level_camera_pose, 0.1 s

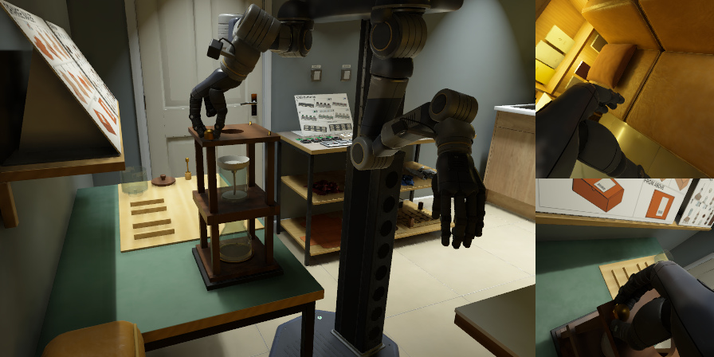R -126 163 812, -1 100 0, -87 -1 49, 17, tips 15 29 124, 24 61 125, 6 62 125, -10 43 56, -22 42 51. L 333 310 653, 0 100 0, 21 0 98, 96, tips 15 12 123, 21 -106 124, 4 -106 125, -13 -107 122, -28 -104 102. Base. Camera 547, 0 32 95, 100 0 0
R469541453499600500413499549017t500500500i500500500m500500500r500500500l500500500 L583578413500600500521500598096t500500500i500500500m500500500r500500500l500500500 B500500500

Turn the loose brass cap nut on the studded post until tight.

R469541453500600500414500551003t502517495i499493497m499490496
